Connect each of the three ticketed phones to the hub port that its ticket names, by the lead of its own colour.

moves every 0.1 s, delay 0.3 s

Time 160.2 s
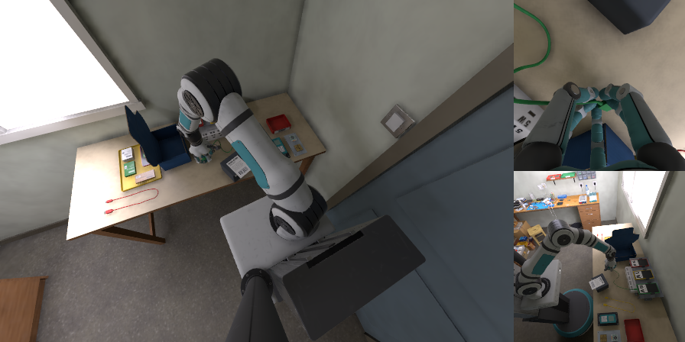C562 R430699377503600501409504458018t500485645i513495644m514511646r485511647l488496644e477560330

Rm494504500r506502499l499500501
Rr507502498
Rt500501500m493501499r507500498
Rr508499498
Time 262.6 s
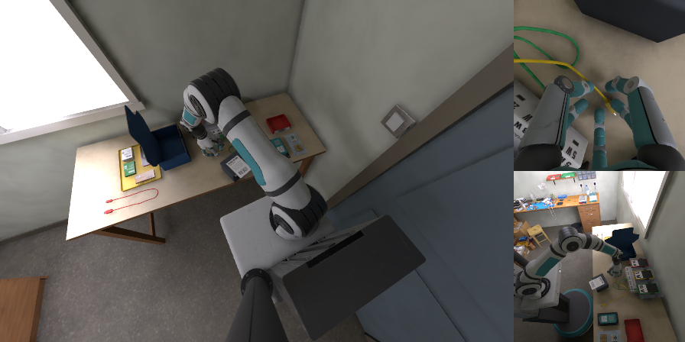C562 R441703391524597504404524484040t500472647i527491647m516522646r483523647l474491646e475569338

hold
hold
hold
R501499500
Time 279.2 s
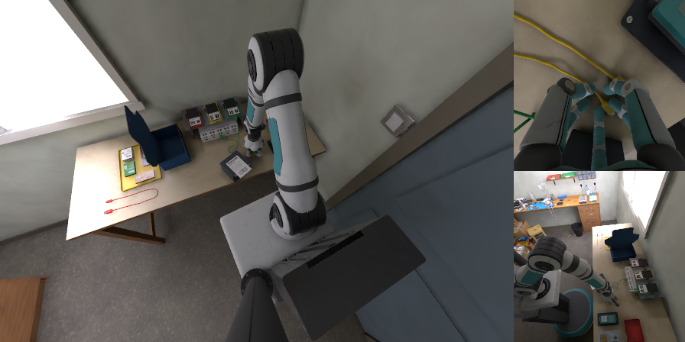C562 R495705393499599514506514401033t500476646i523493647m514520646r486520646l477493647e509551342

Rt500505500i495502500m500501500r500501500l505502500
Rt500501500i499501499m498499499r502499499l501501499
Rt500503498i495501497m495495497r505495497l505501497
Rt500503497i495501496m494493496r506494496l505502496
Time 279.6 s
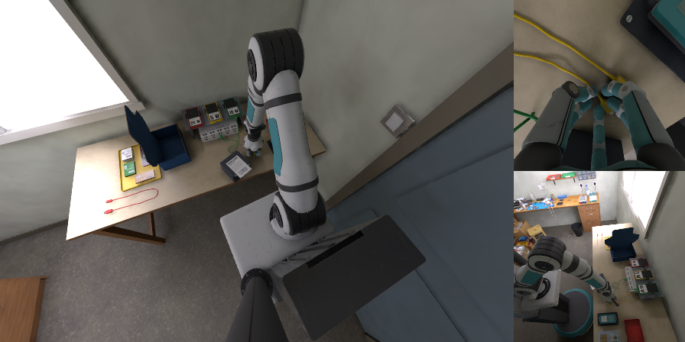C562 R495705393499599514506514401023t500483647i518494647m513516647r487515647l482494647e509551342

Rt500503498
hold
Rm494498498r505498498l501500500
hold
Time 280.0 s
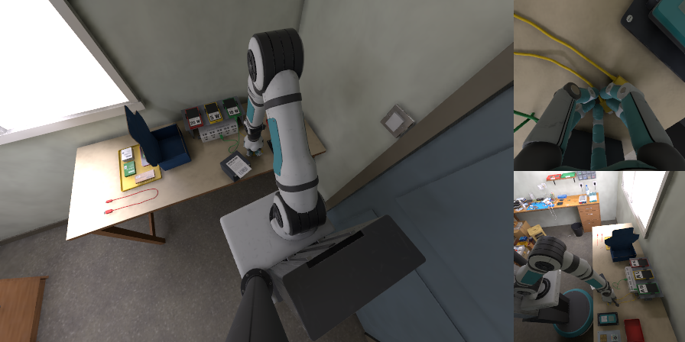C562 R495706393499599514506514401017t500486645i514495644m513513646r488513646l486496645e509551342

hold
hold
Rm494498498
hold
hold
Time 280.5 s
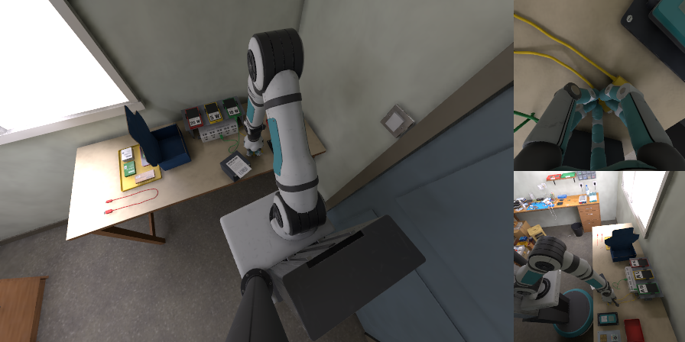C562 R495706393499599514506514401015t500487644i512496643m513511645r488511645l488496644e509551342

hold
hold
Rr506498498
hold
hold
Ri499501500
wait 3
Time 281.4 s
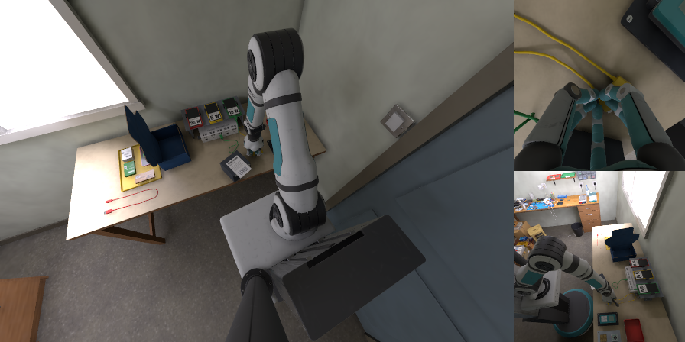C562 R495706393499599514506514401015t500487644i512496644m513511646r488511645l488496644e509551342

hold
Rl501501500
hold
hold
Rl501500499
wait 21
R501500499
hold
hold
hold
R501500500
R501501500
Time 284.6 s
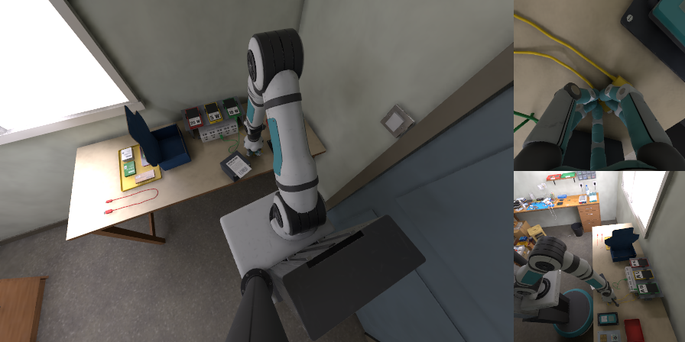C562 R495706393499599514506514401015t500487644i512496644m513511646r488511645l489496644e509551342

hold
R500501499m494498498
R500502499
R501503500
R501503500
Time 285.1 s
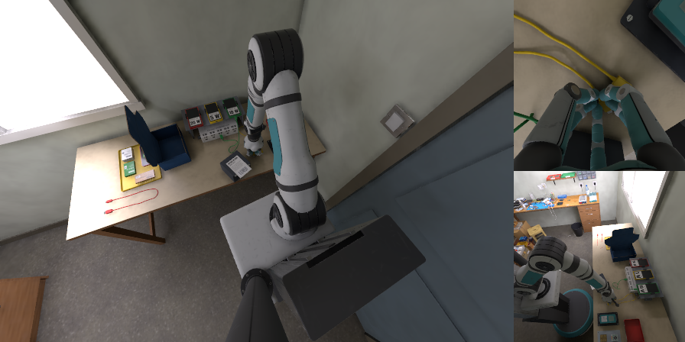C562 R495706393499599514506514401015t500487644i512496644m512511645r488511645l489496644e509552343

hold
hold
R501502500
R501500500
